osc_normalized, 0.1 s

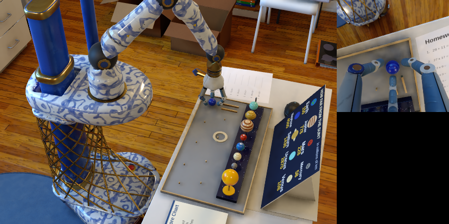R 475 189 38, -1 1 -100, 73 68 0, 45, tips 0 -30 147, 27 15 147, -26 15 146. Camera 782 -1259 1378, -24 68 -69, 95 31 -3

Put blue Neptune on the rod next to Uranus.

[-0.001, -0.002, -0.013, 0.000, 0.000, 0.000, 0.37, 0.000, 0.000, 0.000, 0.000, 0.000, 0.000, 0.000, 0.000, 0.000]
